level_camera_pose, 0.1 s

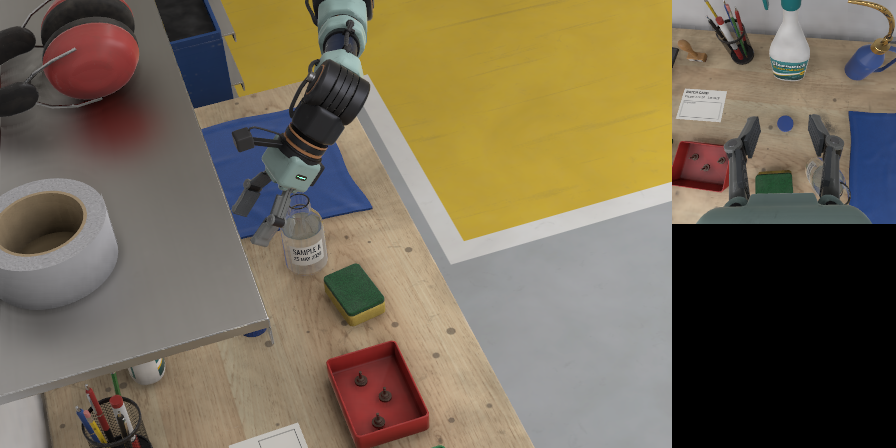R -218 1110 1174, -60 75 -28, -43 0 90, 62. Base. Camera 1321, -6 69 72, 100 9 0
R445778544440575472457500590062 B500500500

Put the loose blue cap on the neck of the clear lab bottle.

R445781544
